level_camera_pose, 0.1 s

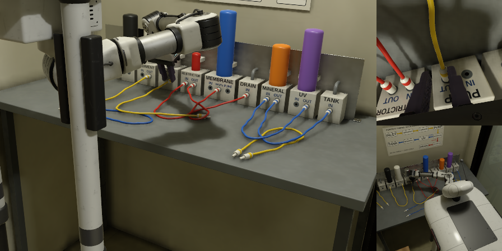R -55 420 1575, 22 91 35, -85 0 53, 25. Base. Camera 479, 1 36 93, 100 -4 0
R486605644522591535415500553025 B500500500

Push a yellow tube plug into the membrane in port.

R489602633528591531425500567030
